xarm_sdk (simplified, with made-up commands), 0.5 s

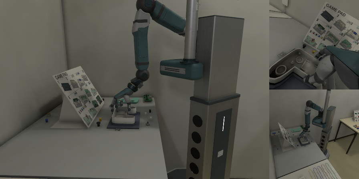R 171 428 825, -19 16 -97, 58 81 2, 45, tips 16 6 124, 15 87 125, 6 45 63. Base. Camera -687 878 1178, 82 -52 -23, -54 -84 -1
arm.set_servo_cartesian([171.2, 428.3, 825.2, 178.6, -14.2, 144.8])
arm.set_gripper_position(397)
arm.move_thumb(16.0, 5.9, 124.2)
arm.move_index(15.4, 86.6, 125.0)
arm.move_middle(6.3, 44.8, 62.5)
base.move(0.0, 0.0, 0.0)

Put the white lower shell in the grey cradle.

arm.set_servo_cartesian([171.1, 425.0, 824.1, 178.5, -14.3, 144.6])
arm.set_gripper_position(260)
arm.move_thumb(17.5, 31.7, 121.9)
arm.move_index(17.2, 62.3, 122.9)
arm.move_middle(6.3, 44.3, 62.7)
base.move(0.1, 0.0, 0.0)
